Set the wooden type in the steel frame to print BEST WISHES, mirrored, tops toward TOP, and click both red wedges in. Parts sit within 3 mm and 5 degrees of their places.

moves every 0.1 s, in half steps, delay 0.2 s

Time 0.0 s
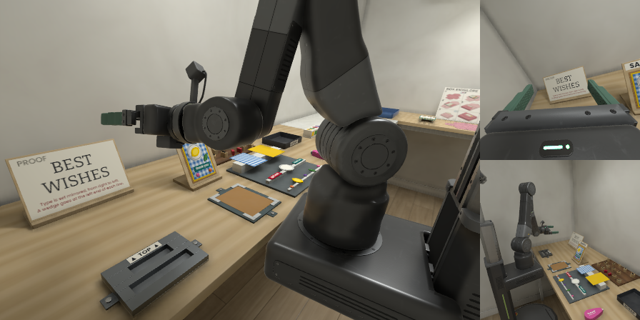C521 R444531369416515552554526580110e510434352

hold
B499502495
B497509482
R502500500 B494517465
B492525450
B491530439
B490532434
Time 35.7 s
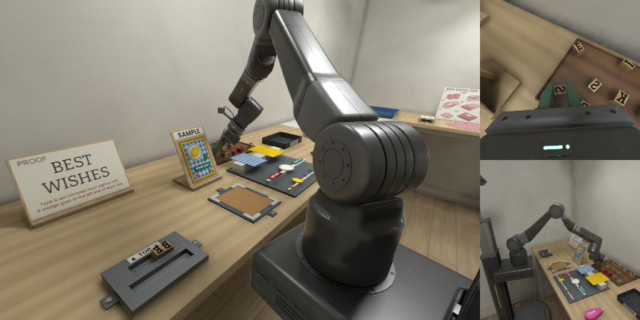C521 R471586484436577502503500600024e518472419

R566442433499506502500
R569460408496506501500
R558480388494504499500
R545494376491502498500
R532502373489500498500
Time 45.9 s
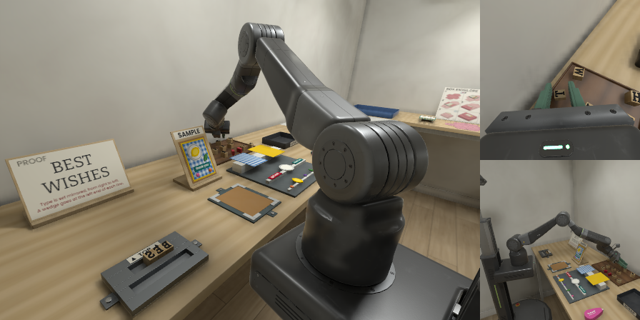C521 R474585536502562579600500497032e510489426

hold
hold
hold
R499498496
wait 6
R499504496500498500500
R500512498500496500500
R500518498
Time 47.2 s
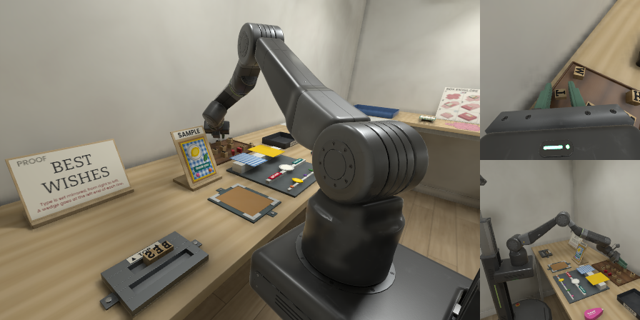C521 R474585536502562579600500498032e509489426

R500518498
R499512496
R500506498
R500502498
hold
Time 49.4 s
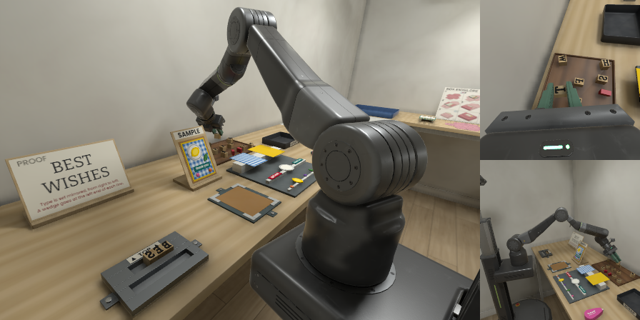C521 R473577521531568566590503456024e503483419

R483516385507566488500
R494528423506546490500
R500544463503526493500
R504542489501512496500
R501528496
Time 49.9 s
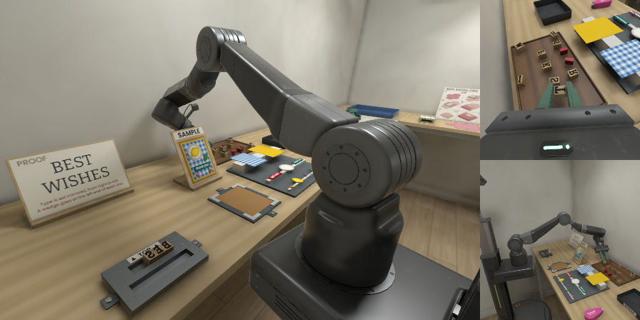C521 R468584495567562541552500415024e485494415

R500512498
R500504498
R502500500500500502500
hold
hold
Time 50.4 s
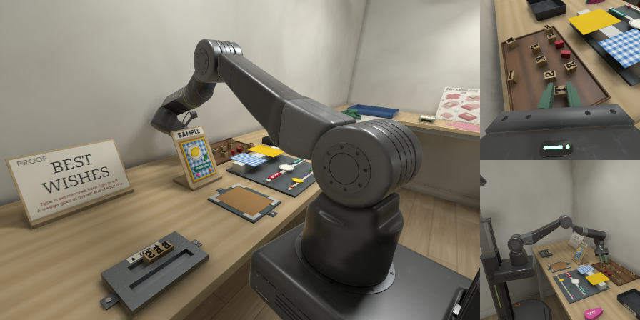C521 R468590494569561539550500413024e483501416

R500498498500500500510
R500498498500500500509
hold
hold
R502496500
R502480500
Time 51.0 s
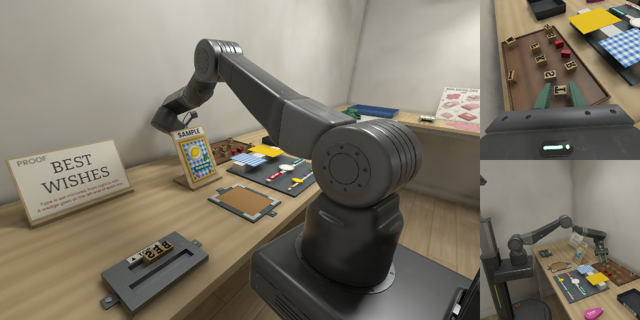C521 R468590494568562539550500413034e483500416

R500462502502496500500
R494440520508478500500
R485422541514456499500
R479408560518440498500
R474404572521430495500
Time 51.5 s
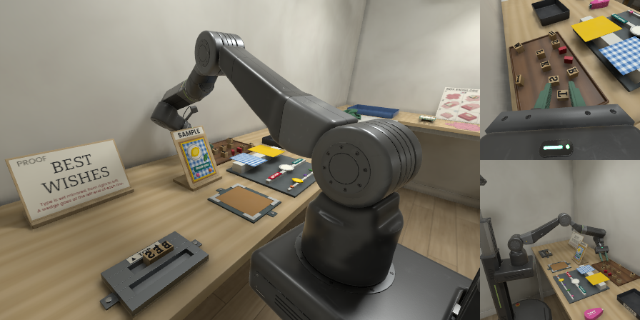C521 R467583497566561545555502417033e484494414

R479402577520426491500
R491402568519426485500
R528408541514428482500
R561420508508430480500
R583446476498432482500
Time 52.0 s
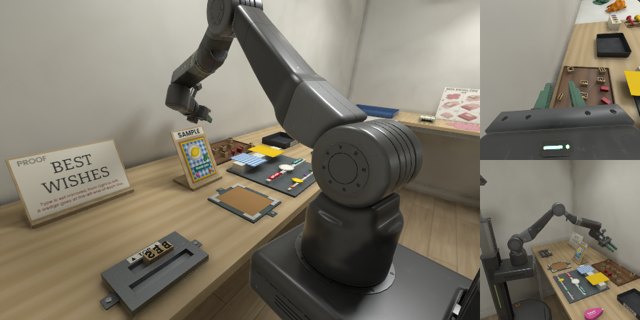C521 R462557515527546585594507467033e494472407

R586472457491434490500
R581490450487440513500
R572500448481442531500
R571510434483436523500
R565518425489428507500
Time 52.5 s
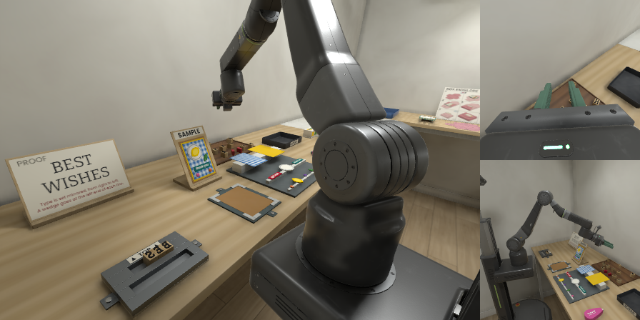C521 R482545510476546585596500528033e521450398

R513534433495420497500
R455550455499414494500
R419554480504414493500
R406552495510414491500
R405550500512414491500
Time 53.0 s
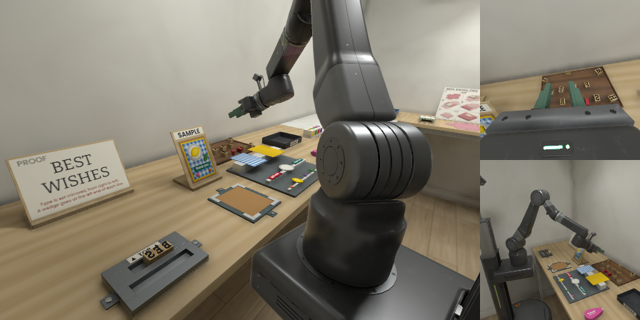C521 R489552493426551544557511582033e537451404

R411554498513414493500
R433570495510420491500
R459584493506428490500
R482580494502442491500
R495566495503458493500
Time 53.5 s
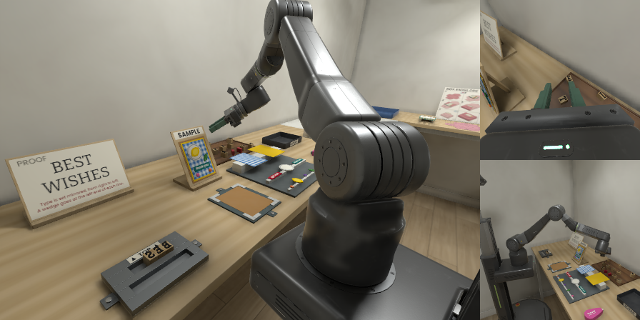C521 R467568493419557485482500598033e524479425

R501544498501478496500
R500528498
R499512496
R499502496502500500500
hold
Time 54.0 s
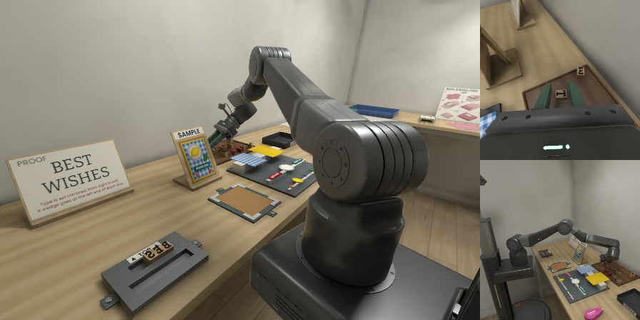C521 R465584493432561460450501587033e517502434

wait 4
R500498498
hold
hold
R500506498
R500512498
R499518496
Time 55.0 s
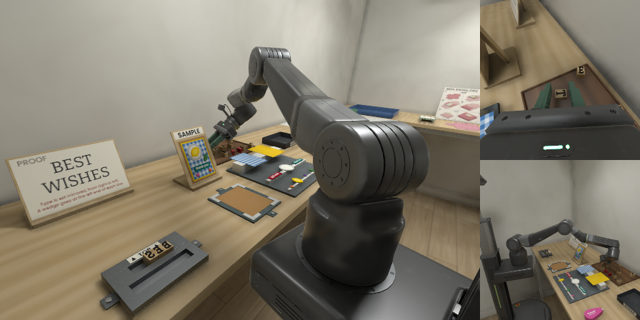C521 R465585492432562461450500587033e517502434

R499518496
R500514498
R500506498
hold
hold
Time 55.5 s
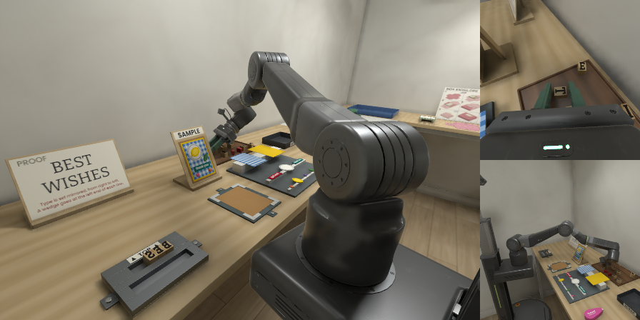C521 R464589493432562461450500587033e517505435

hold
R501498498500500500485
hold
hold
hold
hold
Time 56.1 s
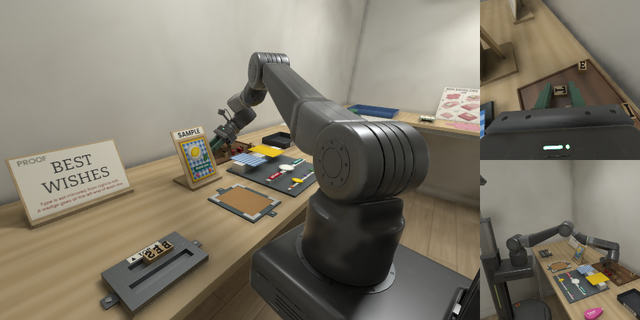C521 R465590492432562461450500587033e517505435

hold
R500490498
R500472498500500500493
R499448496502500501504
R499428496505500505500
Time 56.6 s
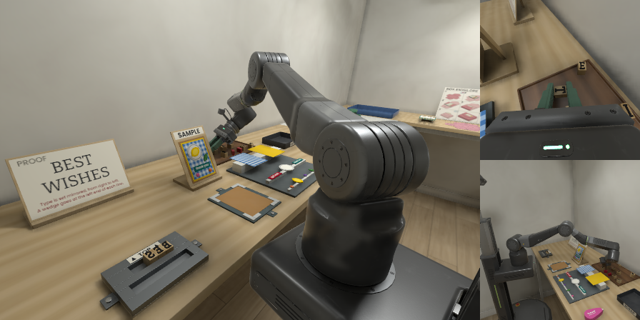C521 R465588493432562461450500587024e517505435

R498408492508502506500
R494390483511502510500
R488378468513502511500
R482380451513500511500
R476390432511498512500
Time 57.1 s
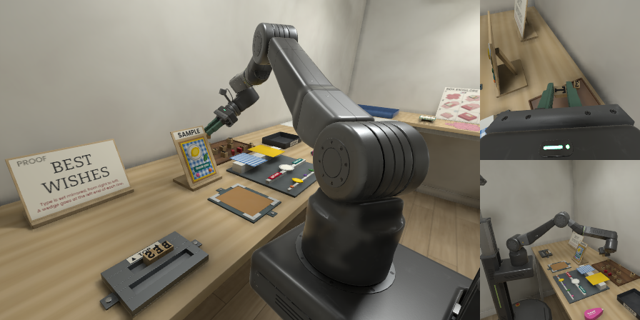C521 R464565490427560466452491587024e519488429

R470404415509496512500
R467418403507496511500
R467430393506494509500
R465438387506494509500
R465444385505494511500
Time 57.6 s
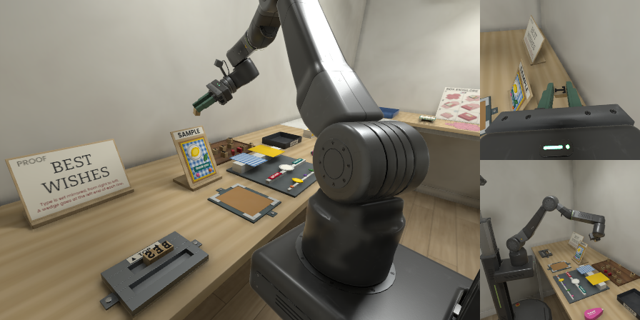C521 R456539469422555470452478585024e520460410

R466450383507494511500
R468456380507492511500
R469464376506492509500
R475472374506492509500
R480482371504492507500
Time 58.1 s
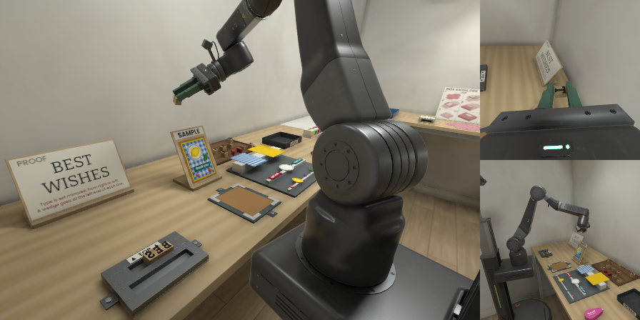C521 R447526438419549469450468581024e521442387

R486494370501492506500
R492506370501492504500
R500516370500492502500
R507524371498492500500
R511534372496490499500
